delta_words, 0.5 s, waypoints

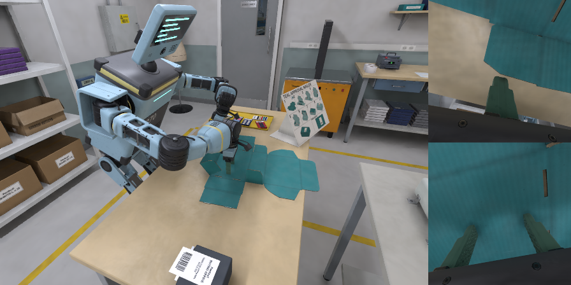R 64 634 838, 1 100 0, -28 0 -96, 70. L -8 583 1094, -30 95 8, -27 -1 -96, 0. Base. Camera 650, -1 51 86, 100 2 0

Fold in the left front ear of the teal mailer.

R down 12 tipaway 0 L down 11 B500500500
